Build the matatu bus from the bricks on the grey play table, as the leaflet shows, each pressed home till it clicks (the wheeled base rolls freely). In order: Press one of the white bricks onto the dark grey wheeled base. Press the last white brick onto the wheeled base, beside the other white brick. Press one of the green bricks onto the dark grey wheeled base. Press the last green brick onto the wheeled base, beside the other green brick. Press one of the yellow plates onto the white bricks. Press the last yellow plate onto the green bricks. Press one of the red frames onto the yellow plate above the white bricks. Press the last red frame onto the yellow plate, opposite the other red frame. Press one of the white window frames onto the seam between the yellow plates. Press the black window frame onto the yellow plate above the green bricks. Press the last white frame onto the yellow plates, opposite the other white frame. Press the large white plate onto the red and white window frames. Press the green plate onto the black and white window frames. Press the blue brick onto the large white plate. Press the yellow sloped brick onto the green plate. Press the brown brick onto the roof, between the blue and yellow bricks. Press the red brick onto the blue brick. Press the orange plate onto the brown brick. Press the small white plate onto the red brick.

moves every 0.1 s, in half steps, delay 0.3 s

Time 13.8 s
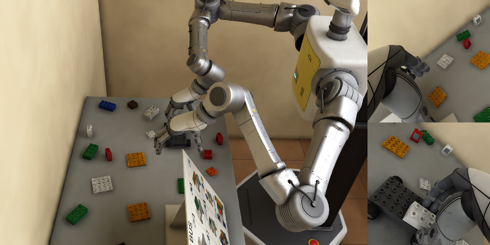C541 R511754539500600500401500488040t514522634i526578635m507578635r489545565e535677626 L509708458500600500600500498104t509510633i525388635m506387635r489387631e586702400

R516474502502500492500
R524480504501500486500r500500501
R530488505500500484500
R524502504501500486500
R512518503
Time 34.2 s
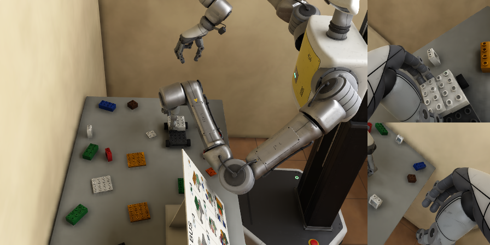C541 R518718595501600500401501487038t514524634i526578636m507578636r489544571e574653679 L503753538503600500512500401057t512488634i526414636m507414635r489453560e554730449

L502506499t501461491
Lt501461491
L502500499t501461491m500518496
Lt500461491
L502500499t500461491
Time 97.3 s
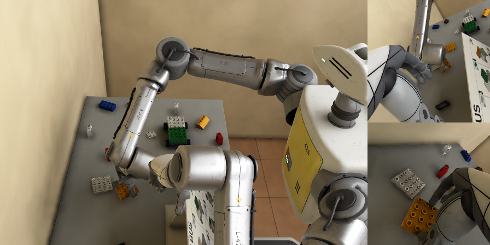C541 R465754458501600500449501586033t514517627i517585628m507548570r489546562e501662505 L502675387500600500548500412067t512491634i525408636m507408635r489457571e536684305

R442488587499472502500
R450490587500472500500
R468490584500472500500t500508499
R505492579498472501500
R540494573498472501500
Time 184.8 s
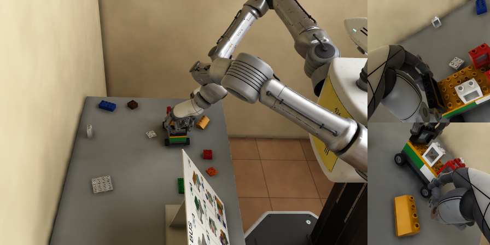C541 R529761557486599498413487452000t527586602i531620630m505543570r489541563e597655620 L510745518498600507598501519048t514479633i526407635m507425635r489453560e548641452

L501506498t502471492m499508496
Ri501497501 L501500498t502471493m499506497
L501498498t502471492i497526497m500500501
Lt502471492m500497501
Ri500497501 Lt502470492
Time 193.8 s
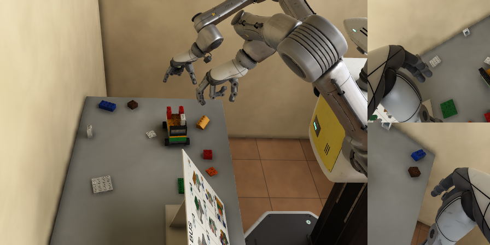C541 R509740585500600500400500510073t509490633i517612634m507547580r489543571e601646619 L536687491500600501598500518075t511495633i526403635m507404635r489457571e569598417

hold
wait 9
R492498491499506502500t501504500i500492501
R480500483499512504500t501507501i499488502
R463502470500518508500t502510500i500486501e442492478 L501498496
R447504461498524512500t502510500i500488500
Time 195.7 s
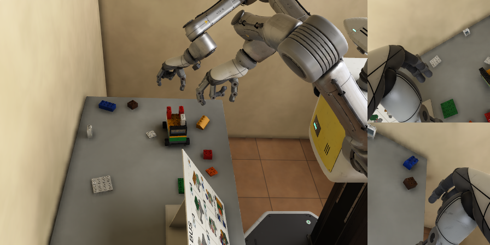C541 R498741577492600499404493528050t511504634i516593635m507547580r489544571e586645613 L536687491500600501598500518075t511495633i526403635m507404635r489457571e569598417

R434504450493534517500t500507500i500492499m500500499r500500499e418520441
R436506451491532516500t500498500i500499500m500499500r500500501
R436504451491532514500t500501500i499500500m500499500
R435504453490532513500t500501500i500498500m500500501r500500501
R433504452489530515500t501515498i502485497m500500498r500500498
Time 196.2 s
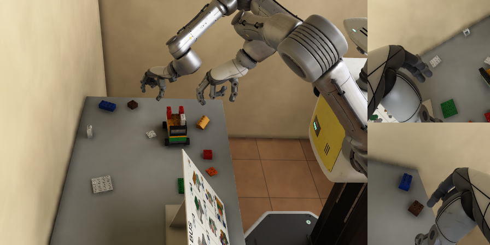C541 R479743564478597497419484556032t513516634i516582635m507547580r489544571e565650601 L536687491500600501598500518075t511495633i526403635m507404635r489457571e569598417

R435506453489530515500t500501500i500501500m500501500r500500499
R436506451489530515500t500502500i500502500
R437506453487530515500t499494501i499509501r500500501
R435504453485528514500
R435504453485528514500
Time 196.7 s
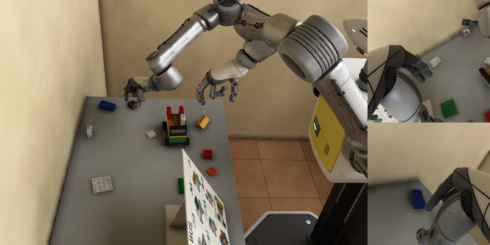C541 R460744551465593495441482579019t514525633i517573634m507547579r489544570e548658584 L536687491500600501598500518075t511495633i526403635m507404635r489457571e569598417

R435506453485528514500
R435504453483528516500
R437504453483528516500
R444510459484524512500
R452514464486518510500
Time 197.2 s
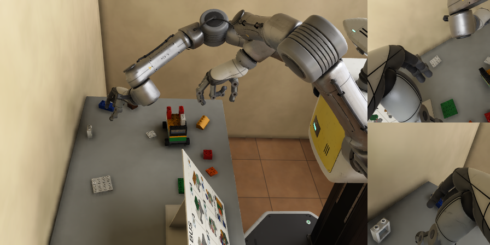C541 R441747539452588494467488594029t513519634i516582635m507547580r489544571e536669565 L536687491500600501598500518075t511495633i526403635m507404635r489457571e569598417

R471514478491512508500
R488512490496506505500
R497506497
hold
hold
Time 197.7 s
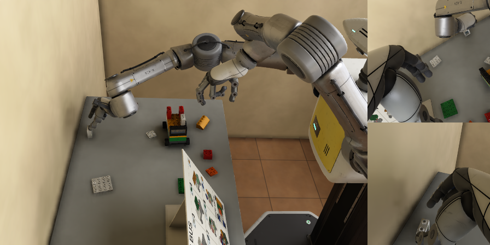C541 R426750529443582493487500599029t513519634i516582635m507547580r489544571e531680544 L536687491500600501598500518075t511495633i526403635m507404635r489457571e569598418

hold
hold
hold
R503494499
hold
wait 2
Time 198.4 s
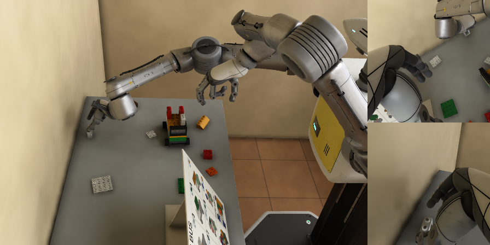C541 R425751528442581493488500599029t513519634i516582635m507547580r489544571e531681542 L536687491500600501598500518075t511495633i526403635m507404635r489457571e569598417

R504504501
R502514501499500502500
R502524501
R502530501
R503532499
R503530497
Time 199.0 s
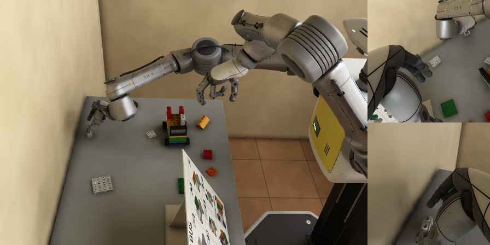C541 R425753529442581493488500599029t513519634i516582635m507547580r489544571e531682542 L536687491500600501598500518075t511495633i526403635m507404635r489457571e569598417

R504522499
R504512499
R504502499
hold
hold
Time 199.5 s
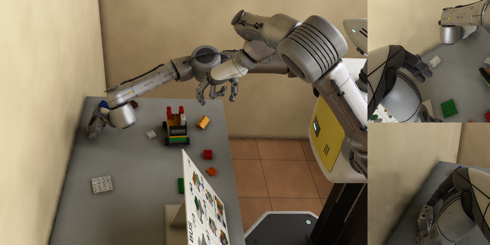C541 R425761529442581493488500599029t513519634i516582635m507547580r489544571e531688539 L536687491500600501598500518075t511495633i526403635m507404635r489457571e569598417

R503496499
Rt501503500i500499500
Rt501506500i500496500
R503498499
Rt501504500
R503496499t501504500i500496500
hold
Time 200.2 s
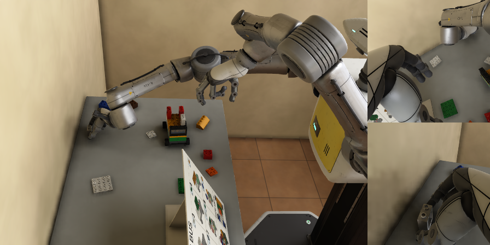C541 R425762529441581493488500599025t514523634i516580635m507547580r489544571e531688539 L536687491500600501598500518075t511495633i526403635m507404635r489457571e569598417

Rt501503500
Rt501503500i500497500
Rt501503500i500497500
Rt501504500
Rt500502500i500499500
Rt501508498i501492498m500500498r500500498
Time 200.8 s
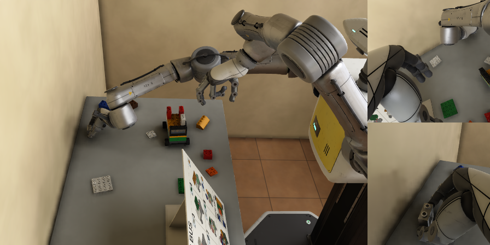C541 R425762529441581493488500599017t515529634i517575635m507547580r489544571e531688539 L536687491500600501598500518075t511495633i526403635m507404635r489457571e569598417

Rt501514496i502486496m500500496r500500497
Rt501516495i502484496r500500497
Rt501516495i502484496m500500497r500500497
Rt501515496m500500497r500500497
R504488499t501515496m500500497r500500497
R504480499t501515496i501484496m500500497r500500497
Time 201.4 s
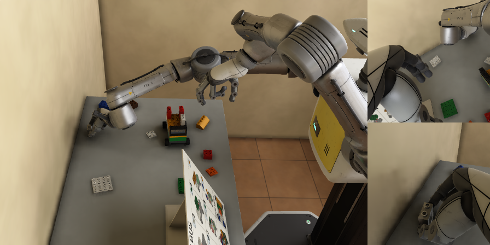C541 R425762529441581493488500599013t515531634i517574635m507547576r489544568e531688539 L536687491500600501598500518075t511495633i526403635m507404635r489457571e569598417

R511468497t501515496m500500497r500501497
R522462496t501515496m500500497r500501497
R545466497t501515496m500500497r500501497
R571478495t501515496m500500497r500501498
R594490496t501515496m500501497
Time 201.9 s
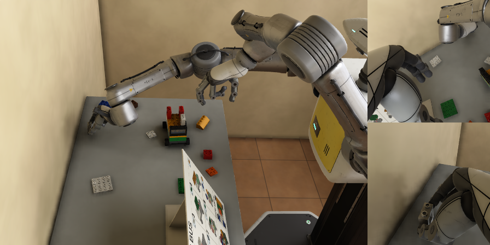C541 R426757529441581493488500599013t515531634i516573635m507548572r489544563e531685541 L536687491500600501598500518075t511495633i526403635m507404635r489457571e569598417

R602498494t501515496r500502499
R585508495t501515496
R562518496t501515496
R537528497t500515496
R516532497t500515496
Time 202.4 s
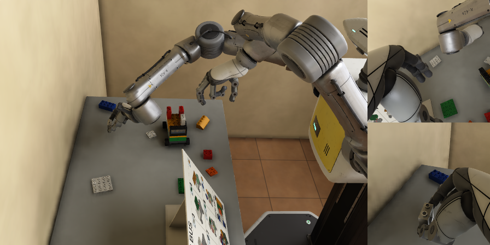C541 R447754528441580493488500599014t515531634i516573635m507549568r489546561e534675558 L536687491500600501598500518075t511495633i526403635m507404635r489457571e569598417

R505526497t500515496
R503516499t500515496
R503506499t500515496
R503500499t500515496
Rt500515496
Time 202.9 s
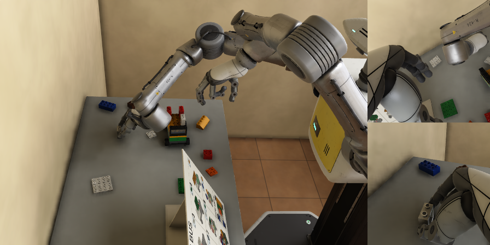C541 R453761527441581493488500599014t515531634i516573635m507549567r489547560e534677560 L536687491500600501598500518075t511495633i526403635m507404635r489457571e569598417

Rt500515496
Rt500512497i502488497
Rt500504499i501496499
Rt500499500i500501500
hold
Rt500499500i500501500
hold
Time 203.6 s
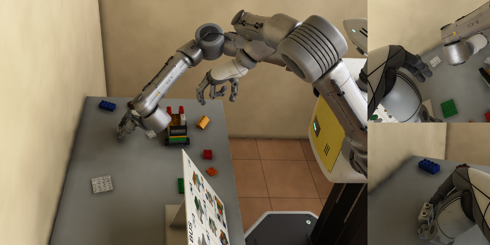C541 R453762528441581493488500599014t515531634i516573635m507549567r489547560e534678560 L536687491500600501598500518075t511495633i526403635m507404635r489457571e569598417

Rt500497500i500503500
Rt499492500i500507500m500499504r500499503
Rm500499506r500499505
Ri500503500m500500506r500499506
Rm500500507r500499506
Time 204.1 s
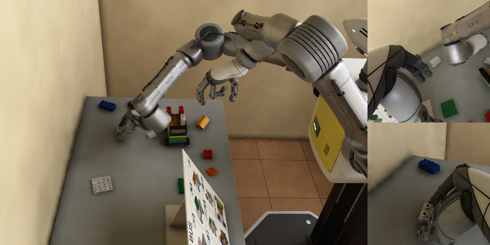C541 R453762527441581493488500599018t515528634i516576635m507549567r489547560e534678560 L536687491500600501598500518075t511495633i526403635m507404635r489457571e569598417

Rt500499500m500500506r500499505
R503496499m500499505r500498504
R503488499
R503478499m500500502
R503466499501500498500r500500501
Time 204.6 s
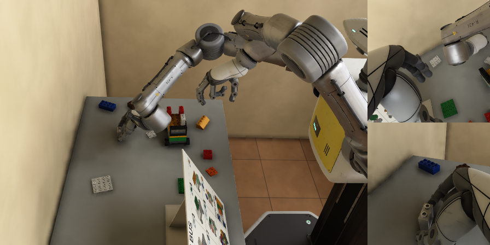C541 R453762528441581493488500599027t514521634i516581635m507547578r489545569e534678560 L536687491500600501598500518075t511495633i526403635m507404635r489457571e569598417

R501458498500500494500
R499458497502500488500
R499464497502500480500
R499472497504500474500
R496476499505500470500
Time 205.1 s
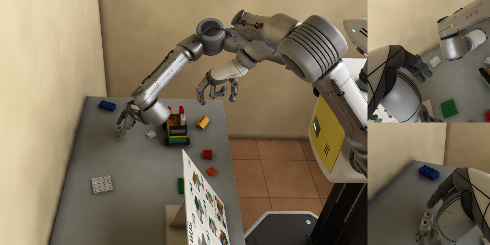C541 R453754527444583493488500599027t514521634i516581635m507547580r489544571e535674561 L536687491500600501598500518075t511495633i526403635m507404635r489457571e569598417

R496480499504500468500
R497480497504500468500
R497480497504500468500
R497480497503500470500
R498482499505500470500
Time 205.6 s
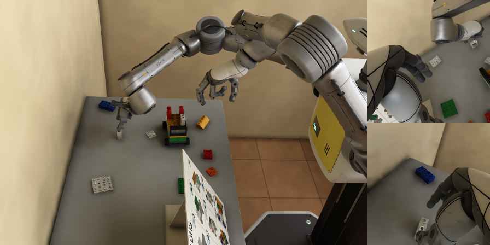C541 R453749528468595496488500599027t514521634i516581635m507547580r489544571e534670557 L536687491500600501598500518075t511495633i526403635m507404635r489457571e569598417

R498484499505500472500
R499486497502500480500
R501490498502498488500
R503494499502498494500
hold
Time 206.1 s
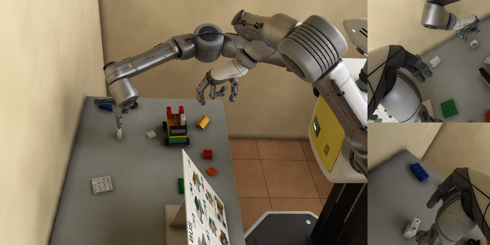C541 R453745527496600499488500599028t514521634i516581635m507547580r489544571e531671546 L536687491500600501598500518075t511495633i526403635m507404635r489457571e569598418

hold
hold
Rt499496501i501505501m500500504
Rt498487502i503515503m499505524
Rt496477501i505521502m498529547
Rt496475498i506524498m497556548
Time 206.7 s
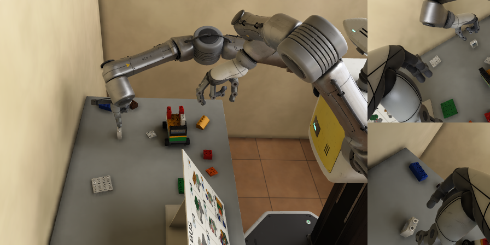C541 R453744527500600500487500599027t514521634i516581635m507547580r489544571e531671542 L536687491500600501598500518075t511495633i526403635m507404635r489457571e569598417

Rt497482497i507516497m500553529
Rm503536508
Rm503518500
hold
Rt500503500i500499500m500496500
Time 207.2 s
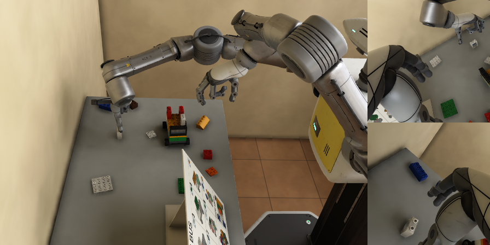C541 R453744527500600500487500599097t509492634i524609636m505600635r489544571e531671542 L536687491500600501598500518075t511495633i526403635m507404635r489457571e569598417

R503498499500496500500t501507500i500495500m500489500
R503500499500488500500t502510500i500492500m500488500
R504500499500478500500t502510500i500491500m500490500
R504500499500470500500t502510500i500490500m500490500
R503500499500466500500t502510500i500490500m500489500
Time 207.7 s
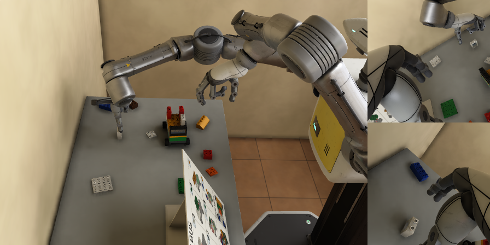C541 R453744527500600500485500599094t510495633i526608635m507603635r489544571e531671543 L536687491500600501598500518075t511495633i526403635m507404635r489457571e569598417

R503502499500466500500t502511501i500489500m500489500
R503502499500464500500t502511501i500489500m500489500
R503502499500464500500t502511500i500489500m500489500
R503502499499464502500t502510500i500489500m500495500
R502502501499464502500t501508500i500495500m500495500
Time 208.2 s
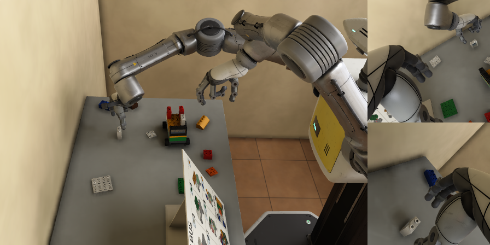C541 R453745528500600500457500590062t512511634i526592635m507587635r489544571e532668551 L536687491500600501598500518075t511495633i526403635m507404635r489457571e569598417

R502502501500462500500t500502500i500495500
R503502499500464500500t500502500i500496500m500498500
R503502499500464500500t500506499i500495500m500497499r500500499
R503502499500464500500t500500501i500499500m500500501r500499500
R503502499498464499500t500502500i500499500m500499500r500499500
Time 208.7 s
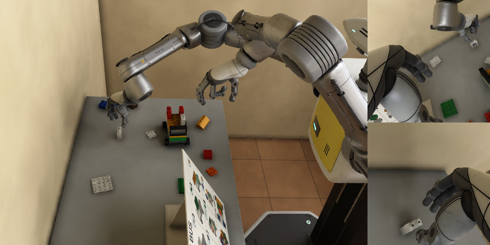C541 R453746528500600500429500570040t514523634i526580635m507577635r489544571e535666561 L536687491500600501598500518075t511495633i526403635m507404635r489457571e569598417

R502502501497464501500t500498500i500501500m500501500
R502502501499464502500
R503502499500464500500m500501500r500501500
R503502499500464500500
R503502499500464500500
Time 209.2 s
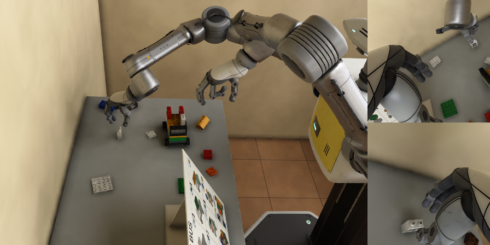C541 R453748528500600500411500545036t514525634i526577635m507576635r489543571e539666570 L536687491500600501598500518075t511495633i526403635m507404635r489457571e569598417

R502502501500464500500
R502504501498464499500
R503506499497466501500
R500506500499470502500
R503508499500480500500
